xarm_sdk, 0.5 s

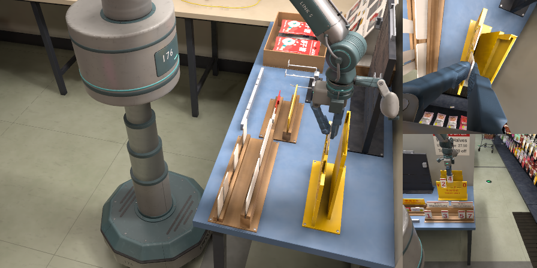R 718 -111 247, 1 0 -100, 99 14 1, 2. Base. Camera 807 -1028 1044, -34 65 -67, 90 43 -4
arm.set_servo_cartesian([718.5, -111.3, 247.4, 179.3, 0.2, 98.2])
arm.set_gripper_position(17)
base.move(0.0, 0.0, 0.0)

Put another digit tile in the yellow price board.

arm.set_servo_cartesian([719.4, -111.6, 202.9, 179.2, 0.2, 98.2])
arm.set_gripper_position(0)
